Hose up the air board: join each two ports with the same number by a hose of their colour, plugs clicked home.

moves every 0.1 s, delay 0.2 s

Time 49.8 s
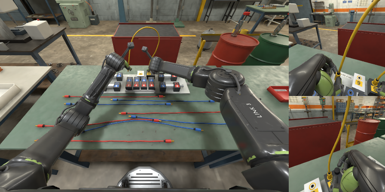C549 R514606407461579547571493570013t517527607i517567607m506543574r490540565l479539557e572557312 L478599397541581541564506423004t519468608i519444609m506455563r490457555l478458550e435595301 E500549

R523484473 L524516524498500503500t499490493i503514490
R518488479 L519515520499500502500t499488492i502515489
R508492488 L515514518t500487492i502517488e523479510
R501497496 L514512518t500485490i504519486e521474510
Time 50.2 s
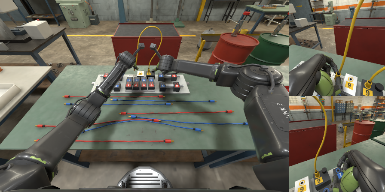C549 R524599395461579547571493570013t517527606i517567607m506543574r490540566l478539559e586553308 L487607407537585537564506423004t518468608i519444609m506455563r490457555l478458550e448587306 E500549

L511509516t501483489i504520485e522473509
L509505513e524474507
L508502509500500500500t500483489e524475504
L506500505e522477502
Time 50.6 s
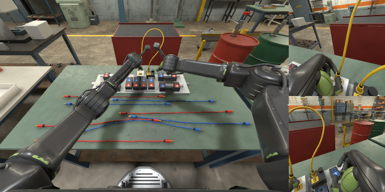C549 R526598394461579547570493571013t517527606i517567607m506543574r490540566l478539559e587552307 L494613416537585537564506423004t519468608i519444609m506455563r490457555l478458550e457576309 E500549

L502498501
Lt499487492i503516489
Lt499492494i503512492m500500499
Lt498494495
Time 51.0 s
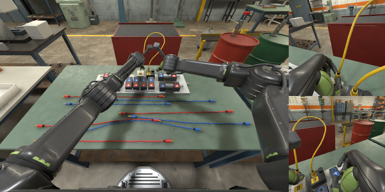C549 R525597394461579547570493571013t517527606i517567607m506543574r490540566l478539559e587552307 L496613418537585537564506423004t519468608i519444609m506455563r490457555l478458550e462570310 E500549

hold
Lm500500501
hold
R498499499
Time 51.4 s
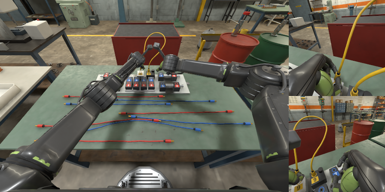C549 R526598394461579547570493571013t517527606i517567607m506543574r490540566l478539559e587552307 L496613418537585537564506423004t518468608i518444609m506455562r490457555l478458550e462570310 E500549

hold
hold
hold
hold
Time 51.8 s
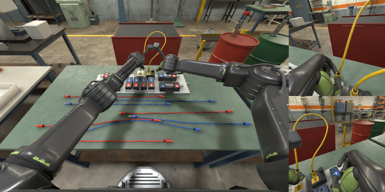C549 R525598394461579547570493571013t517527606i517567607m506543574r490540566l478539559e587552307 L496613418537585537564506423004t518468608i518444609m506455563r490457555l478458550e462571310 E500549

L500499496
L501501493
L500503493
L498505495
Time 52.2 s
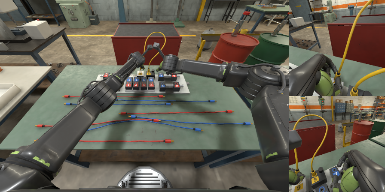C549 R525598394461579547570493571013t517527606i517567607m506543574r490540566l478539559e587552307 L496613417537585537564506423004t518468608i518444609m506455563r490457555l478458550e461572310 E500549

L497506496e497500501
L497505496e496499501
L496502496501500500500e495501502
L494502496e493503500
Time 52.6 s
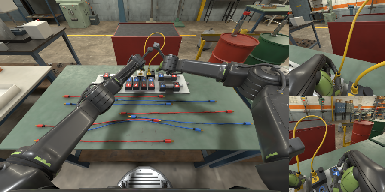C549 R525598394461579547570493571013t517527606i517567607m506543574r490540566l478539559e587552307 L496616416537585537564506423004t518468608i518444609m506455563r490457555l478458550e459574310 E500549

L493502495t499493495i503513492e492503501
L493502495t498491494i503515490e492502500
L494502496t498489493i503516489
Lt498487492i504517488
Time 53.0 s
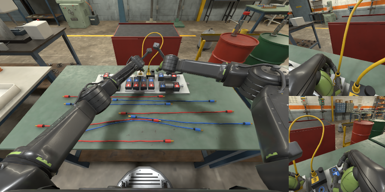C549 R525598394461579547570493571013t517527606i517567607m506543574r490540566l478539559e587552307 L495616415537585538564507423004t519468608i518444609m506455563r490457555l478458550e454575310 E500549

L496502497t498486491i503519487
Lt499485490i504519486
hold
hold
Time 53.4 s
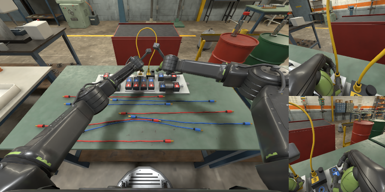C549 R525598394461579547570493571013t517527606i517567607m506543574r490540566l478539559e587552308 L494616415537585538564506423004t519468608i519444609m506455563r490457555l478458550e453576310 E500549

L497502498
Lt500479486i506523481
L496503498t500478485i506524480
L495504498
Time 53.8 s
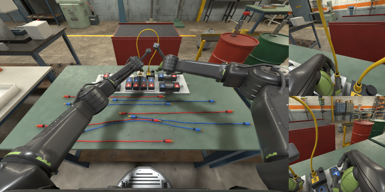C549 R525598394461579547570493571013t517527606i517567607m506543574r490540566l478539559e587552308 L494616415537585538564506423004t519468608i518444609m506455563r490457555l478458550e454575310 E500549

L495507498i506525480e500498501
L495509498e501496502
L495511498498499501500e505498500
L496508499e506499499
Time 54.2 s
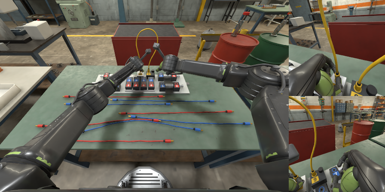C549 R525598394461579547570493571013t517527606i517567607m506543574r490540566l478539559e587552308 L494617415537585538564506423003t519468608i519444609m506455563r490457555l478458550e453574311 E500549

Le504500499
hold
hold
hold
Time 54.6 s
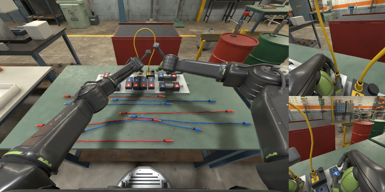C549 R525597394461579547570493571013t517527606i517567607m506543574r490540566l478539559e587552308 L494618415537585537564506423003t520468608i519444609m506455563r490457555l478458550e454574311 E500549

R499499500
L497504499t498487493i503515490
L498502498500500500500t500499499i500502499
L498500498t500502500i500498500
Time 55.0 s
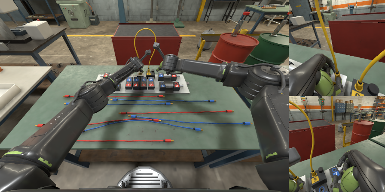C549 R525597395461579547570493571013t517527606i517567607m506543574r490540566l478539559e587552308 L494618415537585537564506423003t520468608i519444609m506455563r490457555l478458550e454574311 E500549

L499499498t500505501i499496500e500497500
Lt499507500i499490500m500501502r500501502l500501501e501495501
L500497498501500500500t498505499i499492499m500502506r500502504l500501503
Lt499499498i500496499m500502507r500502507l501502506
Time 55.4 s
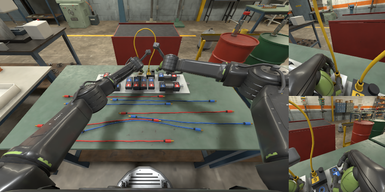C549 R525598394461579547570493571013t517527606i517567607m506543574r490540566l478539559e587552307 L494619414536586537564506423011t520473608i518439609m506455563r490457556l478458551e453573311 E500549

L499498498t499496499m500501507l500501504
Lm500500505l500500502
R499499499 L500494498r500500502l500500502
L502483497m500499502r500500502
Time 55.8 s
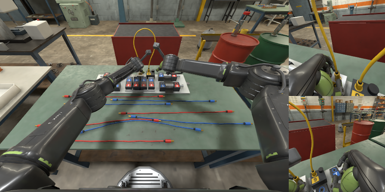C549 R525597394461579547570493571013t517527606i517567607m506543574r490540566l478539559e587552307 L494618414536585537564506424011t518472607i518435608m506457571r490459562l478460556e452573311 E500549

L501480497r500500502
L500488497m500500501r500500502l501500502
hold
hold
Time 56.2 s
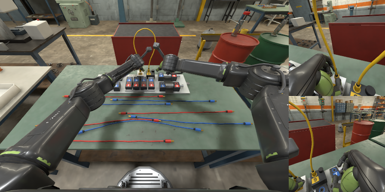C549 R525597394461579547570493571013t517527606i517567607m506543574r490540566l478539559e587552307 L495613414536585537564506423010t518471607i518435608m506456574r490459565l478460558e451571311 E500549

Lt499495500i500505500l500501501
hold
Lt500496500i500505500
hold
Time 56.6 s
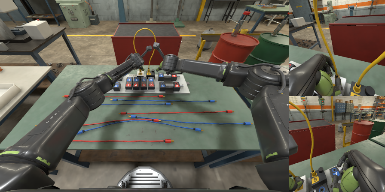C549 R525597394461579547570493571013t517527606i517567607m506543574r490540566l478539559e587552307 L495613414537585537564506423004t517466607i518439608m506457574r490459566l479461560e451571311 E500549

Li500502500
Lt500502499i500502499
Lt500498497i501506497m500500498r500500499l500499499
Lt500500499i500502499m499500500r500501500
L499500498t501495498i501505498m500500499r500500498l501500498
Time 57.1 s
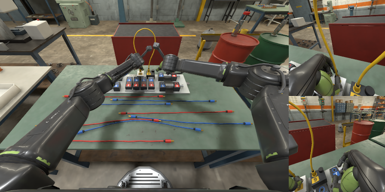C549 R525597394461579547570493571013t517527606i517567607m506543574r490540566l478539559e587552307 L495613414537585537564506423001t517466606i518442607m506457574r490459566l478461559e451571311 E500549

L500504498t500500501i500498501m500500501r500500501l501500501
L500506498i500497501
L500506498t499501502i499497502l500500501
L499506498499500501500t500498500i500503499r500500499e506497500
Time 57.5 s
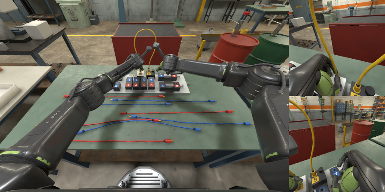C549 R525597394461579547570493571013t517527606i517567607m506543574r490540566l478539559e587552308 L495614414537585537564506423000t518464605i519443607m506457573r490460565l479461559e452571311 E500549

L499508498t500494498i501508496m500500497r500500497l500500497e507497501
L498512498t501490496i502512494e506499501
L498516498499499501500m500500497r500500497
L497520498m500500497r500500497l501499498
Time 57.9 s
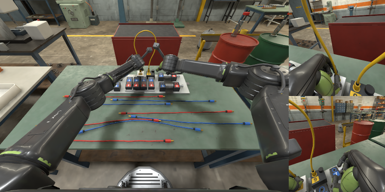C549 R525598394461579547570493571013t517527606i517567607m506543574r490540566l478539559e587552308 L495614414536585537564507423000t519463604i519442606m506457572r490460564l479461558e452570312 E500549

L498522498m500500497r500500497l501499498
L498522498m500500497r500500497l500499498
L498520498497499500500
Lm500500497r500499497l500500498
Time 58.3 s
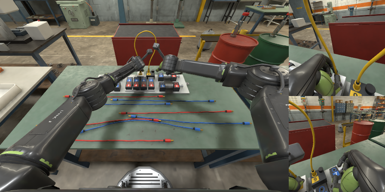C549 R525598395461579547570493571013t517527606i517567607m506543574r490540566l478539559e586553309 L495616415536585538564508423000t520463603i519442606m506457568r490460560l479460555e454571313 E500549

hold
Li502511496m500500497l500499498
Lm500499498r499499498l500499498
hold
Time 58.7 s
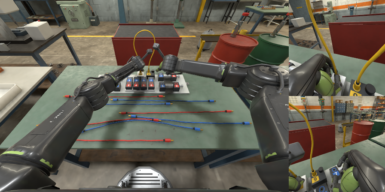C549 R525598395461579547570493571013t517527606i517567607m506543574r490540566l478539559e586553309 L495616416536586538564507424000t520463603i519442606m506457565r491459558l479459553e455570313 E500549

hold
L498516498498500500500m500499499r500498499
L498510499r500499500
L498505499499500499500t499492498i501509497m500500501e496499501
Rt500499500i500501500 L498499500t498497500i500504499m500501505r500501502l501501504
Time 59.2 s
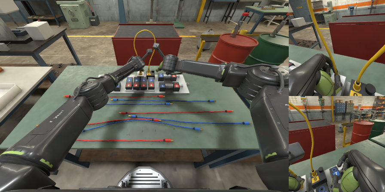C549 R525598395461579547570493571013t517527606i517567607m506543574r490540566l478539559e587553309 L495616415536586537564506423000t520463604i519443606m506455563r490457556l478458551e455570313 E500549

R500499497t498487503i498513503 L496496498t498507502i499493501m500502508r500502506l501502507
R500498493t498483510i498521515 L493492495t498509502i499490501m500501506
R501498486t498482515i498518515 L488486489t498510502i498490501l500501504
R502498480i500509509 L485480483501500499500t499505501i499496501m500500504r500500502
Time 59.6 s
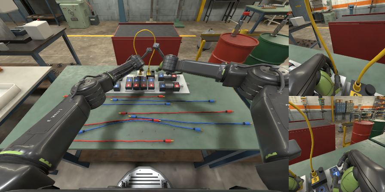C549 R525598394461579547570493571025t516520609i516575611m506543574r490540566l478539559e587552307 L494615414536586536564505423003t518467605i518440607m506457569r490459560l479460556e450569312 E500549

R504499474 L482476476t500501500i500499500m500500504r500500502l500500502
R504500469 L481474470r500500502e457494496
R506500465t500499501 L480475464r500500502e455492493
R506500463 L481479458r500500502e457494490
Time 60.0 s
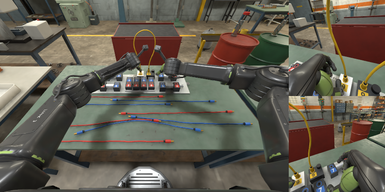C549 R527598383461579547570493571046t515506623i515589624m506543574r490540566l478539559e594552304 L487605404537585538564506424013t517473607i517433608m506457574r490459564l478461560e431567311 E500549

R506500466 L486486452e462498488
R505500472 L492493449e470502488
R504501476 L495499447e475504488
R504501479 L497501447e478504488
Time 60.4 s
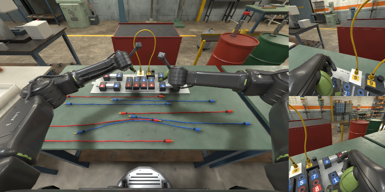C549 R530598369461579547570493571047t515505623i515589624m506543574r490540566l478539559e601552300 L481599385537585538564506424013t517473606i517433608m506457574r490459566l479461560e414566306 E500549

R506501480499498497500 L493504449498502503500e479502488
R509502480497496494500 L488505452496504506500e480500488
R511503483494494490500 L482506461494506509500e482495489
R512504488493492487500 L478507475493507512500
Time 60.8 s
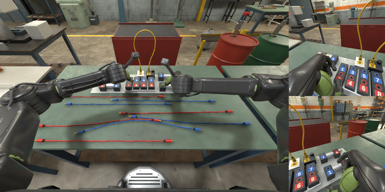C549 R532599361463581545569491572047t515505623i515589624m506543574r490540566l478539559e605552297 L478600365535587536563507422013t517473606i517433608m506457574r490459566l479461560e404567300 E500549

R513505493492492486500 L475507488493507514500
R513505496492492486500 L475506494493508514500
R513505497492492486500 L476506496493508514500
R513505496492492485500 L475506497493507514500
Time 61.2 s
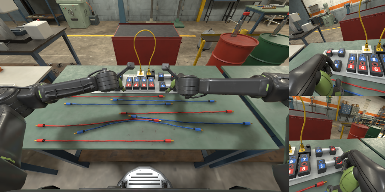C549 R538602356475591533558487580047t515505623i515589624m506543574r490540566l478539559e607548295 L467603356521595525553510416013t517473606i517433608m506457574r490459566l479461560e397564296 E500549

R513505496493491485500 L475506497493507513500
R512505496493491486500 L476507496493508513500
R512505496492492486500 L476506496493507513500
R512505496492492486500 L476506497494507513500e494493495
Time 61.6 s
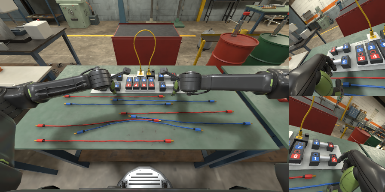C549 R546605354495598518542486590047t515505623i515589624m506543574r490540566l478539559e608545295 L454607354501599512539510408013t517473606i517433608m506457574r490459566l479461560e393561293 E500549

R512506496493492486500 L476507497494507514500e493492495
R512506496493492485500 L476507496494508514500
R512506496492492485500 L476506496493507513500
R512506496492492486500 L476506496493507513500
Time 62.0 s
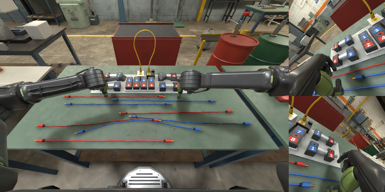C549 R552608353515599508528488595047t515505623i515589624m506543574r490540566l478539559e606542295 L443610352482598503526508404013t517473606i517433608m506457574r490459566l479461560e390558290 E500549

R512506496493492486500 L476507496493508514500
R513506496493492486500 L476507496494508514500
R513506495493491486500 L476507496494507513500
R513506495492491485500 L476508496494507513500
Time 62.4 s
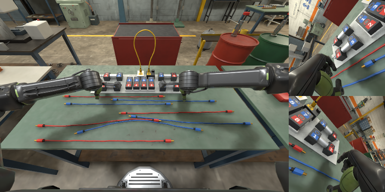C549 R557611351533594500515494599047t515505623i515589624m506543574r490540566l478539559e604540297 L433613351464593497515503401013t517473606i517433608m506457574r490459566l479461560e388557288 E500549

R512507495492492485500 L476508496494507514500e497496497
R512507495493492486500 L476508496493507514500
R511506496494493488500 L479506496494507512500
R509505497495495490500 L484505496496505509500
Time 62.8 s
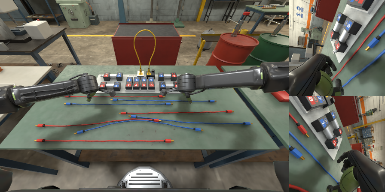C549 R563614349554584495502504600047t515505623i515589624m506543574r490540566l478539559e602539299 L422617349445584494504495400013t517473606i517433608m506457574r490459566l479461560e386556286 E500549

R505502497497497494500 L491502497497503505500
R502500498499498498500 L496500498
R501499499 L500499499500500501500
R501499499500500500500
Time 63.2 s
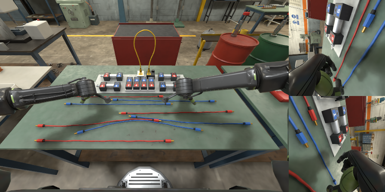C549 R567616348564577495496510599047t515505623i515589624m506543574r490540566l478539559e600539299 L415619348436576493498489401013t517473606i517433608m506457574r490459566l479461560e385557285 E500549

hold
B500504500
B500515500
B500530500
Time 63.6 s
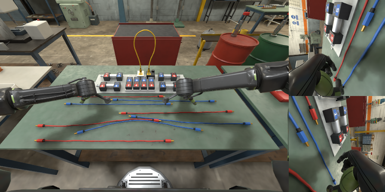C549 R567616348564577495496511599047t515505623i515589624m506543574r490540566l478539559e600539299 L415619348435576493499489401013t517473606i517433608m506457574r490459566l479461560e384557285 E500549

B500542500
B499548500
L496500499 B499548500
B500542500
